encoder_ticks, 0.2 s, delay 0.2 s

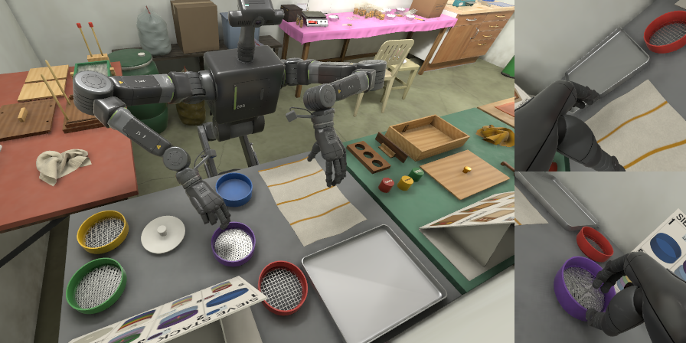R joints -35 114 27 119 41 -21 66, 529 -284 76, 29 11 -95, 89 33 31, 31, tips 15 24 124, 23 69 125, 6 70 125, -10 41 65, -21 39 59. L joints 117 27 -93 103 71 -83 77, 540 52 178, 0 0 -100, -100 0 0, 96, tips 15 12 123, 21 -106 124, 4 -106 125, -13 -107 122, -28 -104 102. Torso joints 193. Base. Camera 952 -387 736, -62 32 -72, 41 91 5
1648,3341,2356,3400,2512,1809,2801,31,15,24,124,23,69,125,6,70,125,-10,41,65,-21,39,59,3375,2358,995,3215,2857,1104,2923,96,15,12,123,21,-106,124,4,-106,125,-13,-107,122,-28,-104,102,193,0,0,2048

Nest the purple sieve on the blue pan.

1630,3335,2369,3398,2494,1807,2810,28,15,27,124,23,66,125,6,66,125,-10,41,66,-21,39,59,3375,2357,995,3214,2857,1104,2922,96,15,12,123,21,-106,124,4,-106,125,-13,-107,122,-28,-104,102,193,0,0,2048
